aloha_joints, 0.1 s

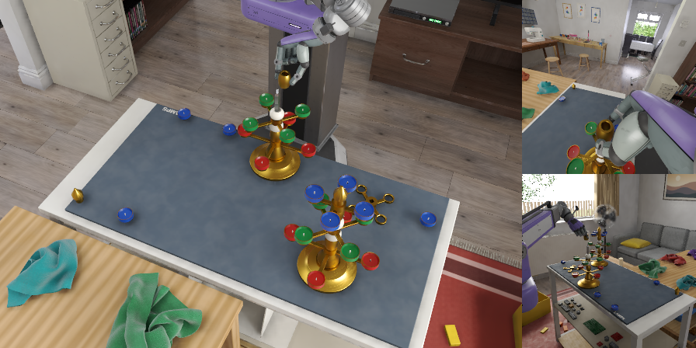R joints -47 102 66 -47 -108 134, 518 274 336, 49 2 -87, 2 -100 -1, 11, tips 15 23 122, 15 65 123, 7 33 70, -8 28 65, -17 31 57. Torso joints 686. Base. Camera 1427 774 1163, -56 -35 -76, -53 85 0
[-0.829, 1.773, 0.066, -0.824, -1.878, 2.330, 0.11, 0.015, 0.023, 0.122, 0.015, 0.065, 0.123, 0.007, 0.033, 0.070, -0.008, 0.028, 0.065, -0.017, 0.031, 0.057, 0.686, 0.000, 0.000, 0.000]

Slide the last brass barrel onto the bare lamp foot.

[-0.814, 1.765, 0.045, -0.830, -1.825, 2.290, 0.00, 0.017, 0.043, 0.116, 0.018, 0.047, 0.118, 0.007, 0.033, 0.071, -0.008, 0.028, 0.064, -0.016, 0.031, 0.058, 0.686, 0.000, 0.000, 0.000]
